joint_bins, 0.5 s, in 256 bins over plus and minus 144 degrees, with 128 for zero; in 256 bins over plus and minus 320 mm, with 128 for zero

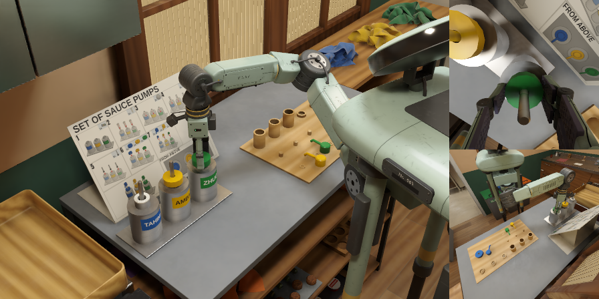R joints 13 114 -76 100 -64 98 32, 575 313 144, 0 0 -100, 86 -51 0, 53. Torso joints 610. Base. Camera -475 836 1042, 69 -40 -60, -51 -86 -3

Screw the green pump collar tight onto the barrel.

128 128 128 128 128 128 144 100 128 128 128 128
